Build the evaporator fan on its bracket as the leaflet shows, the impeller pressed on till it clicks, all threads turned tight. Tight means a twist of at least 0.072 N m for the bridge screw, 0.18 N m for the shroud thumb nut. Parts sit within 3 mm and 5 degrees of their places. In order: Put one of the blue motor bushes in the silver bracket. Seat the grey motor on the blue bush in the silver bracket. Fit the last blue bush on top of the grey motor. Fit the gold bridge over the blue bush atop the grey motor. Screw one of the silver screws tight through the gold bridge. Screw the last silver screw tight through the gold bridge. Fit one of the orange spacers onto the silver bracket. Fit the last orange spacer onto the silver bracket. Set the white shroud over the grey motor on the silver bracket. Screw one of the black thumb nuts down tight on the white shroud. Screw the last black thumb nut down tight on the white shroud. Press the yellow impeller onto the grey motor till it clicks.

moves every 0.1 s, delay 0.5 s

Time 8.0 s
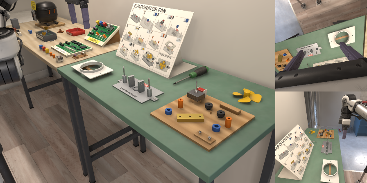C529 R443558485500600500443500582110e361535501

hold
B501498500
B504493500
B508485500
B513477500
B517470501
B520465501
B522461501
B523459500
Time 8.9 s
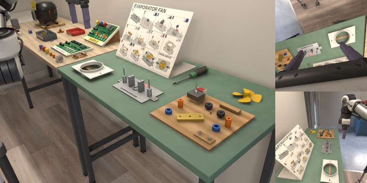C529 R446558484500600500443500582110e364535499

B524458500
B523459501
B522461501
B520465501
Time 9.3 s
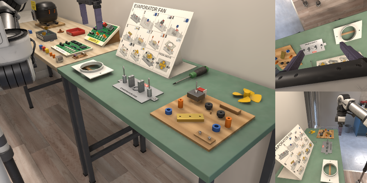C529 R460558477500600500443500582110e378535493

B517470500
B513476500
B509483500
B505491500
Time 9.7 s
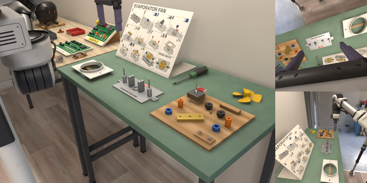C529 R477558469500600500443500582110e395535484

hold
hold
hold
hold
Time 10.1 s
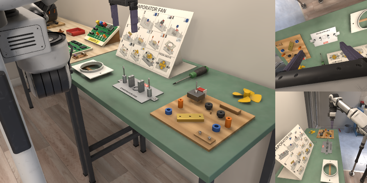C529 R488558463500600500443500582110e406535479

hold
R505507495500494500460
R510515489500487500460
R517526482500479500460
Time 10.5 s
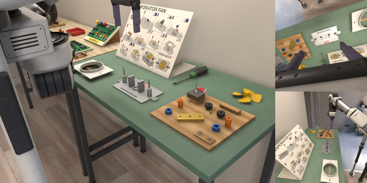C529 R488558463500600500443500582110e406535479

R521532477500474500500e515497505
R524537473500470500500e521499508
R526538472500468499460e527505512
R526539472500467499460e532508514
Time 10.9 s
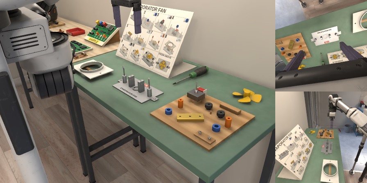C529 R490561461500600500436500577110e407534478

R526539472500468499468e538518518
R526539472499468500500e540515515
R526539472499467500500e542514512
R526539472500467499500e543511509
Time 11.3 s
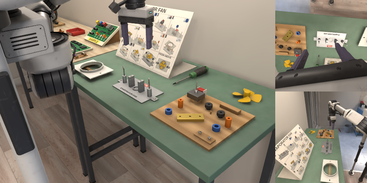C529 R499575451499600500411499545070e415533480

R525539472500468499500e545515507
R524539474500470499500e544517505
R521538477500472500500e540512502
R516532482500479500500
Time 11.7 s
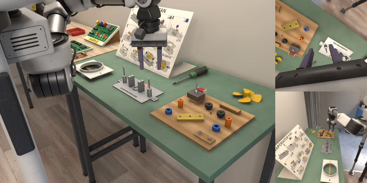C529 R509591439499600500400499501038e432538486

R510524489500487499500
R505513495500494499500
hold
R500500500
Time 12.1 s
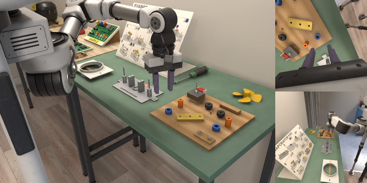C529 R518608428499600500408499460038e450544487

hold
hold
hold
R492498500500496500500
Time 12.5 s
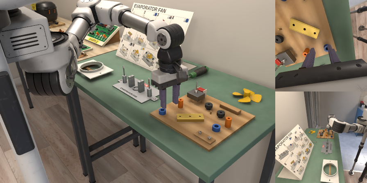C529 R521614425500600500414500449038e456545486

R483497501500492500500
R479499502500490500500
R481501502500492500500
R489502501500495500500
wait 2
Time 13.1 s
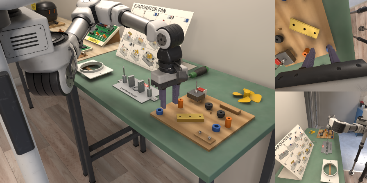C529 R519614425500600500416500446038e452544487

R500500500
R500501500
R500507500
R500514500
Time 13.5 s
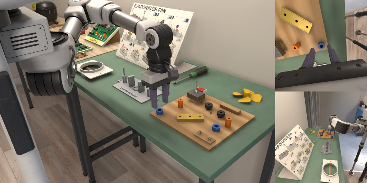C529 R512614426500600500422500438038e447543487

R499516500
R499515500
R500509500
hold
R500500500
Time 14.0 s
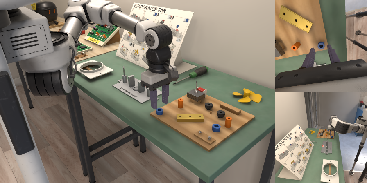C529 R513616426500600500422500438038e448545488

R499500500500500500477
hold
R500500500
hold
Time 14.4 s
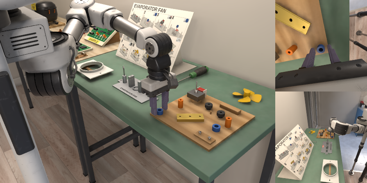C529 R512621426500600500422500438038e449546488

hold
hold
hold
hold
R500495500500500500490
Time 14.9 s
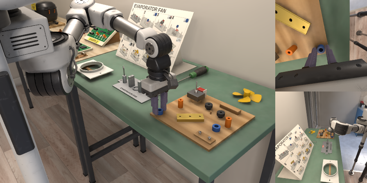C529 R512621426500600500422500438023e449546488

R499489501
R496481510
R491476520
R486472531
R482471539
R480472543
R479473544
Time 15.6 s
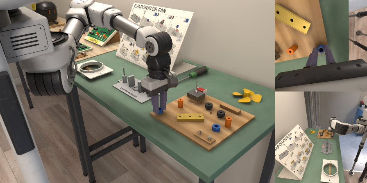C529 R512618426500600500422500438022e446545488

R479474544
R479476544
R480485543
R481496541
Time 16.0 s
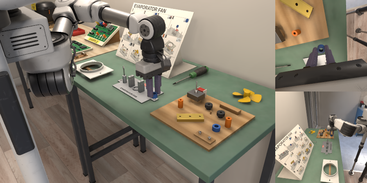C529 R507607440500600500422500438022e427543487

R484514535
R487530527
R492543518
R495547510
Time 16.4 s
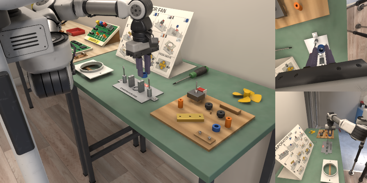C529 R499596458500600500421500438022e411545484

R498541504
R499530501
R500516500
hold
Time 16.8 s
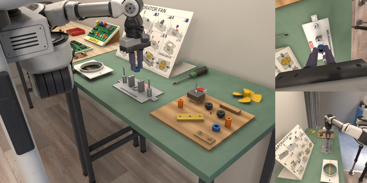C529 R494604471500600500422500438022e404553484

hold
hold
hold
R500500500
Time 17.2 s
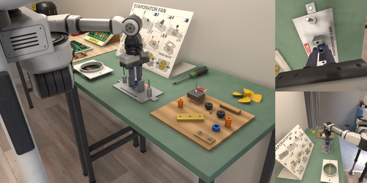C529 R493619473500600500421500438022e403559484

R500501501
R500503502
R500504502
R500504501
R500505500
R500505500
R500500500
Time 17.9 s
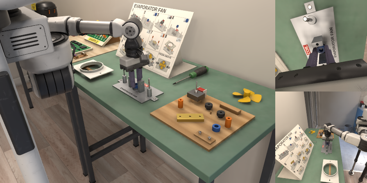C529 R493619474500600500422500438022e403559485

hold
hold
hold
hold
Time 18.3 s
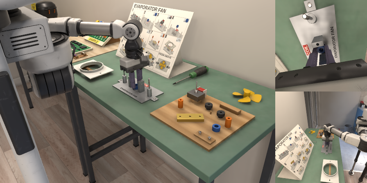C529 R493621474500600500422500438022e403560485

hold
R499500500
R499502500
R499504500
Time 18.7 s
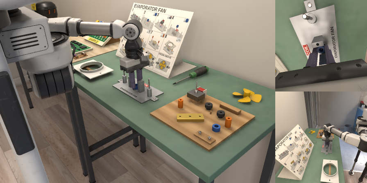C529 R493621474500600500422500438022e403560485

R499506500
R499508500
R499509500
R500509500
R500511500
R500513500
R500515500
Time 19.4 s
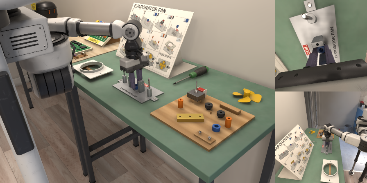C529 R493621474501600500422501438022e403560485

R501501501500500500500
R500501500
hold
hold
